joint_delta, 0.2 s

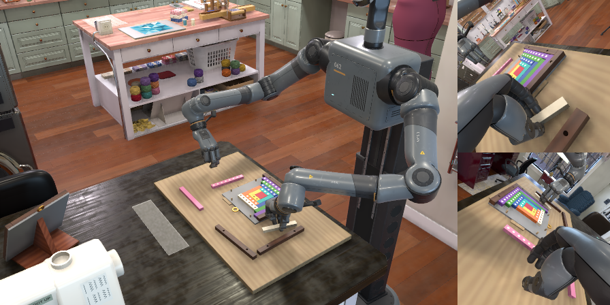R joints 18 44 -11 88 85 -89 -76, 521 -299 74, 0 3 -100, -1 100 3, 23, tips 16 27 124, 25 67 124, 6 67 124, -13 40 67. L joints 31 49 -49 102 90 -64 -62, 470 107 35, -1 -4 -100, 20 98 -4, 15, tips 16 -30 124, 25 -61 125, 6 -61 125, -13 -40 66. Torso joints 844. Base. Camera 1130 1016 997, -40 -76 -52, -88 48 -2

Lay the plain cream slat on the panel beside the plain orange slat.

R500500500500500500500499t500500500i500500500m500500500r500500500 L501500500501500499501485t501491498i500503499m500502499r500500497 B500500500
